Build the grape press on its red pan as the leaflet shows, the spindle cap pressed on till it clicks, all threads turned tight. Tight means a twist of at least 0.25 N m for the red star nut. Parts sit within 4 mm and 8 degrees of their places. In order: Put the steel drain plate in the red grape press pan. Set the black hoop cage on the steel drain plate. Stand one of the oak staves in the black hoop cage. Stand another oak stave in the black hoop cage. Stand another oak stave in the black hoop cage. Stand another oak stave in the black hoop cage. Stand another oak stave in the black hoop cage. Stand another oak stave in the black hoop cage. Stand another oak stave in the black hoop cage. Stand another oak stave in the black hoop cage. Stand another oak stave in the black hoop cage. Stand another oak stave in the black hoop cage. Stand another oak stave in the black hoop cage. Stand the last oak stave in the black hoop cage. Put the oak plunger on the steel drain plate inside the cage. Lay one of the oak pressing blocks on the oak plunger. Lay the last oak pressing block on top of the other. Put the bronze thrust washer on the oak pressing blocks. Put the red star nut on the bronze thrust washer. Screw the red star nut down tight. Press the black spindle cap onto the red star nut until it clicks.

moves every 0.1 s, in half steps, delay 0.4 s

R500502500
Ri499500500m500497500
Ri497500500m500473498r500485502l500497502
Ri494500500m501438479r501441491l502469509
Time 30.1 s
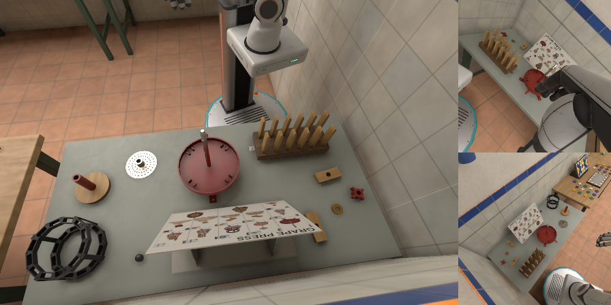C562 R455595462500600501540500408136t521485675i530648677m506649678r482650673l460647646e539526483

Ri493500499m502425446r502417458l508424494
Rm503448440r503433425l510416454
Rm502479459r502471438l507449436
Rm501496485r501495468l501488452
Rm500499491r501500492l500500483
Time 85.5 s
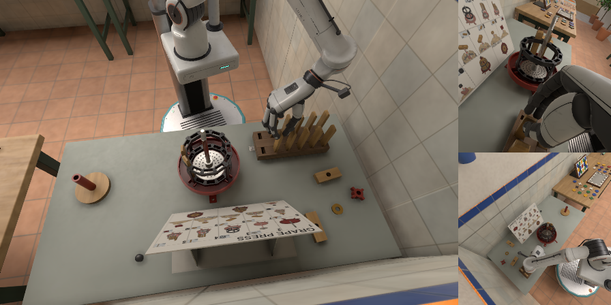C562 R546663359503596474401500488010t522549677i534579678m509581678r486557593l469556584e505550437

Rt502527491i498488496m499492495r500500496
R498496502t503527490i497487495m499489494r500500496l501501496
R500476502t503526491m499488494r500500496l501501496
R500452500r500501496
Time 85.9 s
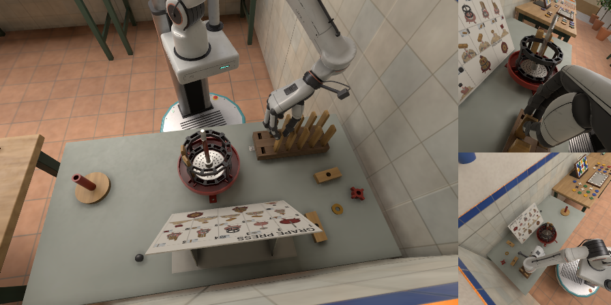C562 R546663359503596474401500488007t521550676i533578678m509579678r486557592l470556584e505550437

R496424498502498500500i498487495r500501496l500501497
R490408496502496500500r500501496l500501497
R476404489500492500500
R463410480500486500500r500501496l500501497
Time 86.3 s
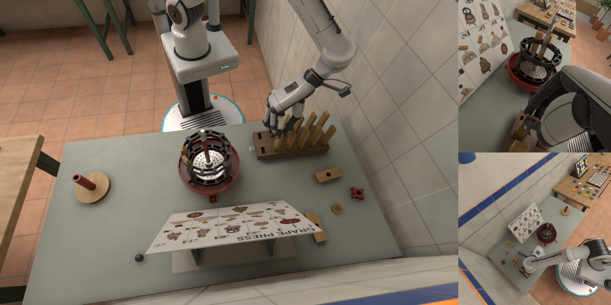C562 R546657359503596473401500488006t521551676i533578678m509579677r486557587l470557578e503548438

R443420471500478500500
R430432465500472500500r499501497l500501497
R418446458498470500500r499502498
R414458454498468500500
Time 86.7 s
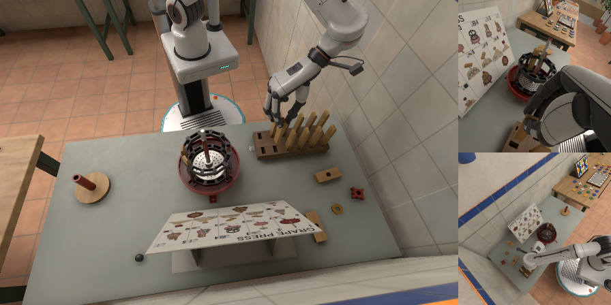C562 R542637357505597475402500481006t521551676i534577678m509579677r486558583l469558575e494540443

R412470454498466502500
R408472454498464502500
R410474454498464500500
R410474452498466500500
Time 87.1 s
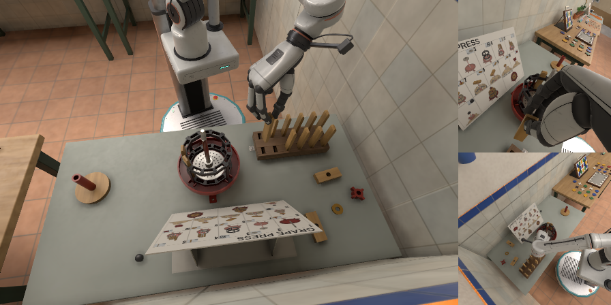C562 R525625348511597477409501459006t521551676i534577678m509579677r486560579l469559572e477532451

R408474452498466500500
R408474452498466500500
R408476452498464500500
R412478452498466500500
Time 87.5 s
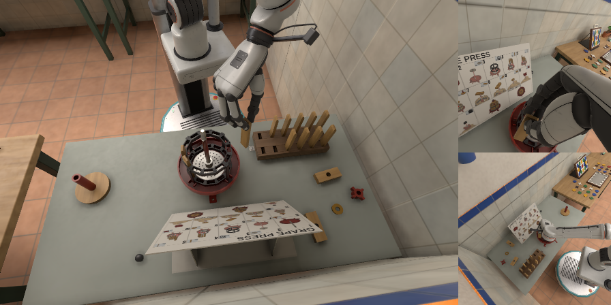C562 R506619338517597481423501436006t521551676i534577678m509579677r486560579l469559572e465528459

R414480452496468500500
R420484454496470500500
R434494463496476500500
R451504472496484500500
